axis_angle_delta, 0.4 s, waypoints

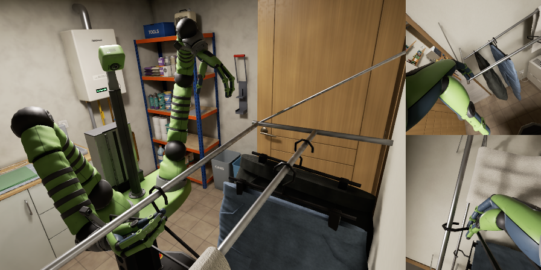R 575 -330 1356, 61 68 41, 75 -67 0, 3, tips 15 31 147, 23 52 144, 6 47 143. L 426 116 1542, 0 0 -100, -100 0 0, 118, tips 15 27 141, 23 -110 144, 6 -110 144. Camera 941 -600 1723, -58 72 -37, 80 60 -8

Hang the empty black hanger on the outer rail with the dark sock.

right position: -0.2 -0.1 0.0; rotation: 0.04 0.04 1.00 0.4; gripper: 0.6; thumb: 0.0 -0.2 0.0; index: -0.1 0.1 0.0; middle: 0.0 0.1 0.0
left position: 0.0 -0.3 -1.4; rotation: -0.82 -0.55 0.18 9.4; gripper: 9.6; thumb: 0.0 -1.3 0.3; index: 0.0 1.6 0.0; middle: 0.0 1.6 0.0
